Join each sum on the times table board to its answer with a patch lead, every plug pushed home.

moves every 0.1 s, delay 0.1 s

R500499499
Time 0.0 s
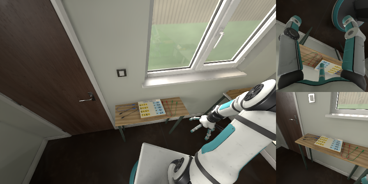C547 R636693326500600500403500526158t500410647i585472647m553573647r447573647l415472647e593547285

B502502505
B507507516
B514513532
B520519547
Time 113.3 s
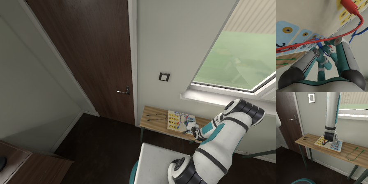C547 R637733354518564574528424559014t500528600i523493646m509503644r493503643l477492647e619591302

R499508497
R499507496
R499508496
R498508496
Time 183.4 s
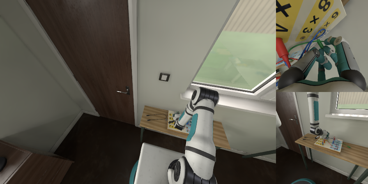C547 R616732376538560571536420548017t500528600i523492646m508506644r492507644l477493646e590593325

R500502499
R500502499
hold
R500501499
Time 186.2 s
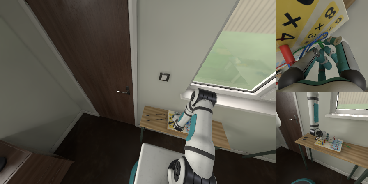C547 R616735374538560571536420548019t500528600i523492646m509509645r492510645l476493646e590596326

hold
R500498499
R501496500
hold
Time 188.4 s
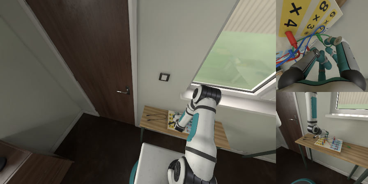C547 R614724370540560569538421547028t500528600i523492646m511515646r489515646l477493646e586582323

R511476508498526503500
R513483512499531507500
R514488512501533511500
R514492512504532514500
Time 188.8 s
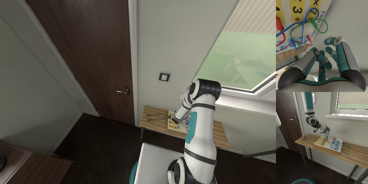C547 R619715373558565548559425530028t500528600i523492646m511515646r489515646l477493646e576573321

R513495511506530514500
R509497508505522511500
R505498505504513507500
R504499502502506504500
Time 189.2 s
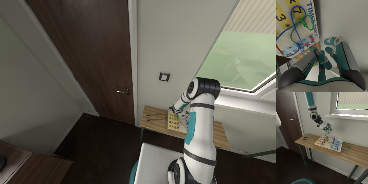C547 R624713377561573531577436499028t500528600i523492646m511515646r489515646l477493646e576572321

hold
hold
hold
R501499499t500491520
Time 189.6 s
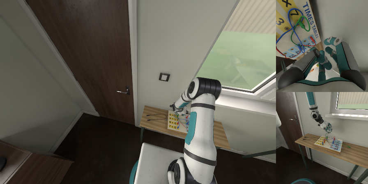C547 R624713377560574530578438496028t500528600i523492646m511515646r489515646l477493646e576572321

Rt500484528
Rt500485522
Rt500488509
Rt500482515
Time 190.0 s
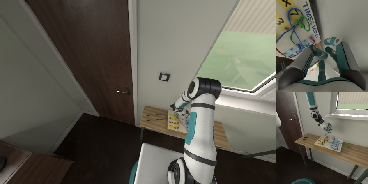C547 R624713377560574529578438496017t500512625i523492646m511515646r489515646l477493646e576572321

Rt500477518
Rt500476516
Rt500475512
Rt500473510
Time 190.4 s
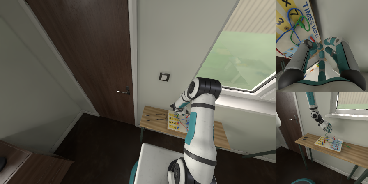C547 R624713377560574530578438496020t500484645i523492646m511515646r489515646l477493646e576572321

Rt500471508
Rt500472504
Rt500473501
R500500498t500473499
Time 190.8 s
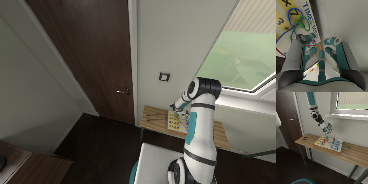C547 R624713377560574530578438496043t500449653i523492646m511515646r489515646l477493646e576572321

R499502498t500473496
R498504497t500476495
R498508497t500483496
R498511497
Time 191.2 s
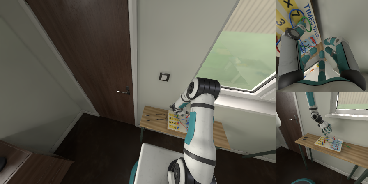C547 R624715377560574529578438496064t500418648i523492646m511515646r489515646l477493646e576574322

R499511499t500494499
R500510499501500500500t500494499
R500507499t500494498
R500504499t500494498
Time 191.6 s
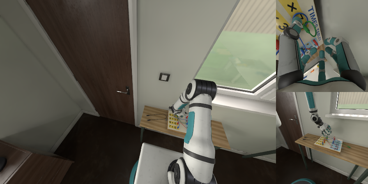C547 R623720377560574530578438496069t500410647i523492646m511515646r489515646l477493646e576578323

R500502499t500496499
hold
hold
hold
R503502499
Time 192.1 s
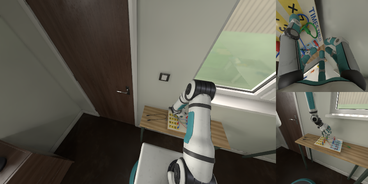C547 R623721377560574530578438496072t500406646i523492646m511515646r489515646l477493646e576578324

R506505499
R510507498
R513507499
R512507499
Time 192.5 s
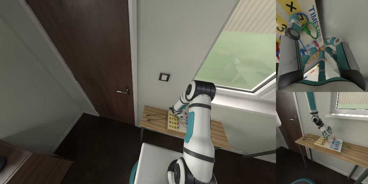C547 R626723377560574530578438496072t500406646i523492646m511515646r489515646l477493646e579581324

R508506499
R504504500
R502503501
R502501504
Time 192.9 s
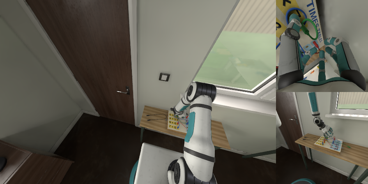C547 R629726377560574530578438496072t500406646i523492646m511515646r489515646l477493646e581584325

R503500508t500499499
R505500512t500498499
R507500513t500495497
R511500512t500492496
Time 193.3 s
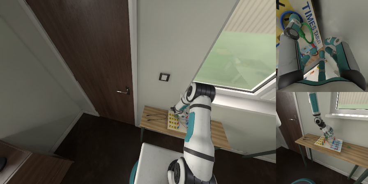C547 R630726381560574530579438496072t500405645i523492646m511515646r489515646l477493646e581585326

R514500510
R515501507t500498499
R515501504t500502502
R511501502t500509505
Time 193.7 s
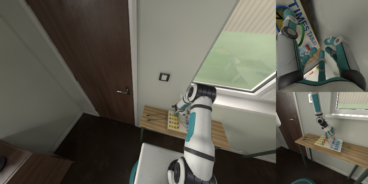C547 R636726385559575530579439497078t500396640i523492646m511515646r489515646l477493646e584587325

R506501500t500516509
Rt500525511
Rt500524509
Rt500516504
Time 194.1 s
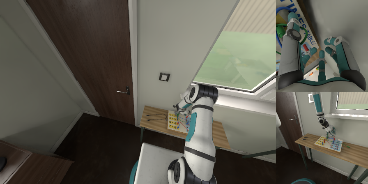C547 R638726385559575530580440497068t500412649i523492646m511515646r489515646l477493646e585587325

Rt500497498
Rt500487495
Rt500486495
hold
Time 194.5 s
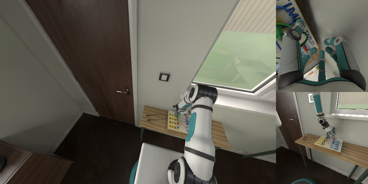C547 R638726385560574530579438496068t500412648i523492646m511515646r489515646l477493646e585587325

R500499499t500492497
Rt500492496
Rt500491496
Rt500490495
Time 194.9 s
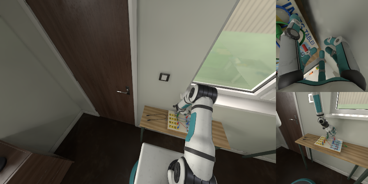C547 R638726385560574530579438496072t500405645i523492646m511515646r489515646l477493646e585587325

Rt500492496
Rt500493496
Rt500497497
R498499498t500499498
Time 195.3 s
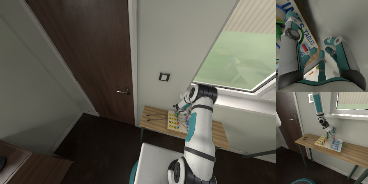C547 R638726386560574530579439495076t500401643i523492646m511515646r489515646l477493646e585587325

R494496499t500501499
R489489499t500503501
R482482497t500505503
R477477493t500504503
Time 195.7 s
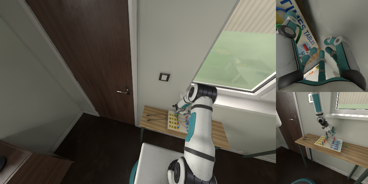C547 R634723385560574530579438496074t500402643i523492646m511515646r489515646l477493646e581583324

R476474488t500503502
R481476485t500502501
R487481485
R494488489
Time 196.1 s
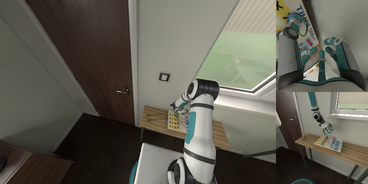C547 R625713381560574530578438496072t500406645i523492646m511515646r489515646l477493646e576573321

R498494495
hold
hold
Rt500506501
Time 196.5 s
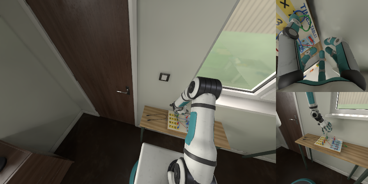C547 R624711379560574530578438496072t500406645i523492646m511515646r489515646l477493646e575571320

Rt500519505
Rt500531507
Rt500530505
Rt500535499
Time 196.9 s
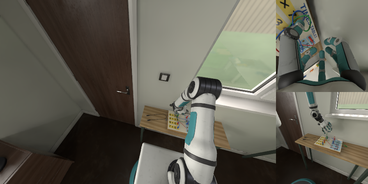C547 R624711379560574530578438496056t500430651i523492646m511515646r489515646l477493646e575571320

Rt500535495
Rt500534491
Rt500530488
Rt500525488
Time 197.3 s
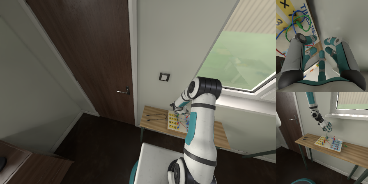C547 R624711379560574530578438496027t500473646i523492646m511515646r489515646l477493646e575571320

Rt500521489
Rt500518490
Rt500516490
R500500498499499499500t500515489
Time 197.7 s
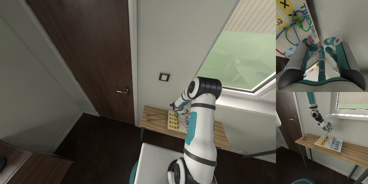C547 R624711379560574530578438496009t500500632i523492646m511515646r489515646l477493646e575571320

R495502493497493497500t500515488
R489505488494486494500t500514488
R486508485492477489500t500513482
R486511484492470486500t500511480
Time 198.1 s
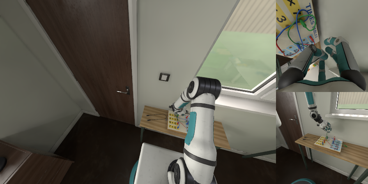C547 R621712376560572534573433511022t500519617i523492646m511515646r489515646l477493646e574572321

R488513485494467487500t500507487
R490515487496467490500t500503491
R492519490498468493500
R494522492501472496500t500500498
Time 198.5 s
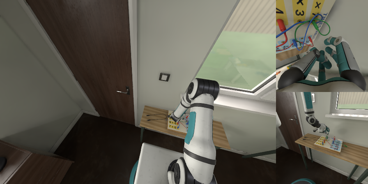C547 R615718371551566555546425547028t500527600i523492646m511515646r489515646l477493646e581578322

R496522495502482498500
R498519498501493500500t500500501
R500512501
R501505500t500500501
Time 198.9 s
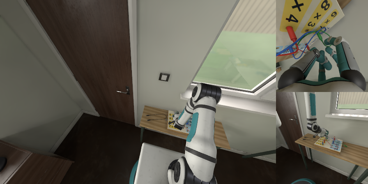C547 R613727370539564566533423555028t500528599i523492646m511515646r489515646l477493646e586586324

hold
R501499499500500500500
hold
hold
Rm503505500r497505500
